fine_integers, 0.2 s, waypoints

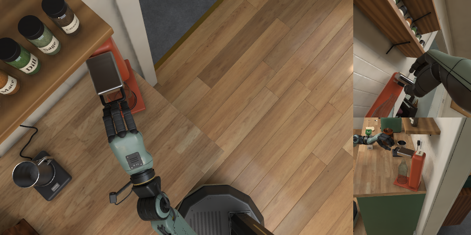R 413 -588 333, 28 -86 -43, 11 -41 90, 44, tips 20 24 149, 27 87 150, 5 86 150, -16 86 146. Camera 256 -465 1064, -1 -15 -99, -100 4 1
41334,-58818,33332,19983,2939,2187,4360,1958,2389,14879,2703,8687,15020,547,8631,14979,-1600,8601,14553

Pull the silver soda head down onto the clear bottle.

41523,-58909,33704,19852,3108,2034,3835,1958,2700,14878,2703,8403,15020,545,8499,14980,-1603,8578,14555
